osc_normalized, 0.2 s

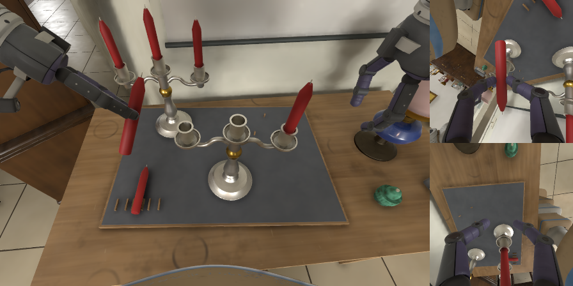R 345 -260 281, 0 0 -100, -99 11 0, 41, tips 0 -29 146, 0 29 147. L 333 138 299, -4 -67 -74, 75 48 -47, 14, tips 0 16 146, 0 -15 147. Base. Head -1 54. Camera 98 0 530, 59 -1 -81, -1 -100 0

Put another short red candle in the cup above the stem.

[0.000, 0.000, 0.000, 0.000, 0.000, 0.000, 0.34, 0.000, 0.000, 0.000, 0.000, 0.000, 0.000, 0.022, -0.306, 0.143, -0.262, -0.363, -0.144, 1.00, 0.000, 0.000, 0.000, 0.000, 0.000, 0.000, 0.000, 0.000, 0.000, 0.000, 0.000]
